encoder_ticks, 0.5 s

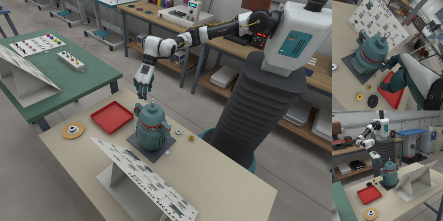R joints 12 64 93 67 -64 -5, 478 -530 234, 1 0 -100, 99 13 1, 50, tips 15 15 124, 24 79 125, 6 79 125, -10 41 66, -21 39 59. Torso joints 374. Base. Camera 1012 -185 770, -64 -28 -71, -47 88 8
2180,2771,3105,2807,1314,1989,50,15,15,124,24,79,125,6,79,125,-10,41,66,-21,39,59,374,0,0,2048

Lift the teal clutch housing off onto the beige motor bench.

2454,2451,3097,2371,1026,2161,50,15,15,124,24,79,125,6,79,125,-10,41,66,-21,39,59,374,0,0,2048
